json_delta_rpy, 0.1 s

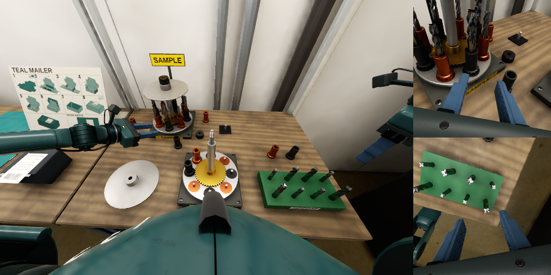R 321 -368 233, 0 0 -100, 51 -86 0, 50. L 508 242 106, 65 -61 -45, -72 -68 -12, 40. Base. Camera 110 3 486, 69 3 -72, 4 -100 0

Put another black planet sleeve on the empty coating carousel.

{"left": {"position": {"x": 9.4, "y": 20.1, "z": -4.0}, "rotation": {"roll": 2.6, "pitch": 1.8, "yaw": 4.6}}}
